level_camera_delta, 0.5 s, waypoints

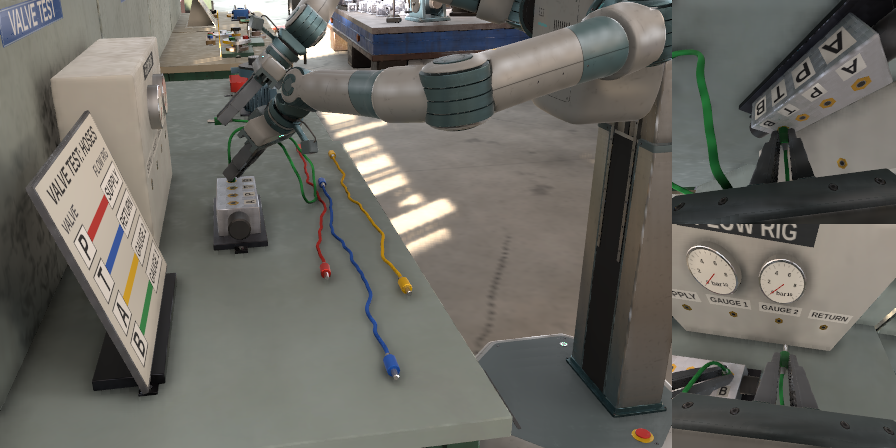R -248 350 1486, -70 70 -11, -15 0 99, 15. L -218 436 1369, -61 71 36, -51 0 -86, 15. Base. Camera 526, -1 38 93, 100 2 0

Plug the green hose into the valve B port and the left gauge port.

R500500500500500500485 L501498501501500501514 B500500500
